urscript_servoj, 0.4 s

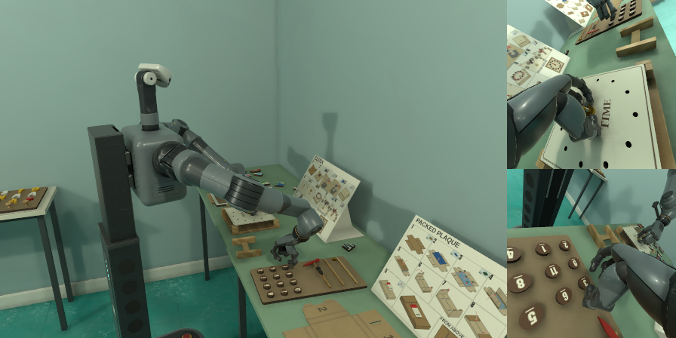R joints 33 83 -59 102 122 -61 -98, 416 -338 34, 2 0 -100, -27 96 -1, 14, tips 17 25 107, 26 67 109, 6 44 75, -13 41 66. L joints 62 62 -92 110 82 -25 -10, 500 94 39, -5 -2 -100, -37 93 0, 12, tips 18 -27 108, 26 -67 109, 6 -43 73, -13 -41 65. Torso joints 706. Base. Camera -291 -1381 830, 46 83 -32, 87 -49 -2
servoj([0.5762, 1.4551, -1.0373, 1.7763, 2.1279, -1.0674, -1.7145]) # right
rq_move(218) # right
set_thumb([0.017, 0.025, 0.107]) # right
set_index([0.026, 0.067, 0.109]) # right
set_middle([0.006, 0.044, 0.075]) # right
set_ring([-0.013, 0.041, 0.066]) # right
servoj([1.0905, 1.0907, -1.6057, 1.9192, 1.4304, -0.4279, -0.1780]) # left
rq_move(222) # left
set_thumb([0.018, -0.027, 0.108]) # left
set_index([0.026, -0.067, 0.109]) # left
set_middle([0.006, -0.043, 0.073]) # left
set_ring([-0.013, -0.041, 0.065]) # left
set_torso([0.706])
set_base([0.000, 0.000, 0.0000])

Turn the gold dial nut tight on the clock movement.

servoj([0.5761, 1.4550, -1.0371, 1.7753, 2.1286, -1.0681, -1.7155]) # right
set_thumb([0.017, 0.025, 0.108]) # right
set_middle([0.006, 0.043, 0.075]) # right
servoj([1.0052, 1.1140, -1.5641, 1.9641, 1.0580, -0.4489, 0.2280]) # left
rq_move(209) # left
set_thumb([0.017, -0.023, 0.108]) # left
set_index([0.026, -0.068, 0.109]) # left
set_middle([0.006, -0.043, 0.075]) # left
set_ring([-0.013, -0.040, 0.067]) # left
set_base([0.000, 0.000, 0.0001])
